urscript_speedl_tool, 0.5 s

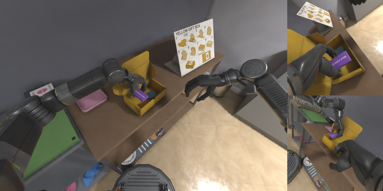R 234 423 340, -30 95 -8, -91 -26 33, 41, tips 15 19 125, 21 74 126, 4 75 125, -12 74 122, -27 77 110. L -28 469 404, 0 100 -1, -70 -1 -71, 41, tips 15 -18 124, 24 -74 126, 6 -74 125, -10 -42 57, -21 -41 52. Base. Head 0 49. Camera 1394, 0 77 63, 100 0 0

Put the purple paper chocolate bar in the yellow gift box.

speedl(in_tool([0.001, 0.000, 0.000, 0.00, 0.00, 0.00]), a=5) # right
rq_move(146) # right
set_thumb([0.000, 0.000, 0.000]) # right
set_index([0.000, 0.000, 0.000]) # right
set_middle([0.000, 0.000, 0.000]) # right
set_ring([0.000, 0.000, 0.000]) # right
set_little([0.000, 0.000, 0.000]) # right
speedl(in_tool([-0.003, -0.012, 0.148, -0.01, -0.01, 0.01]), a=5) # left
rq_move(185) # left
set_thumb([0.000, 0.000, 0.000]) # left
set_index([0.000, 0.000, 0.000]) # left
set_middle([0.000, 0.000, 0.000]) # left
set_ring([0.000, 0.000, 0.000]) # left
set_little([0.000, 0.000, 0.000]) # left
set_base([0.000, 0.000, 0.000])
set_head([0.00, 0.00])
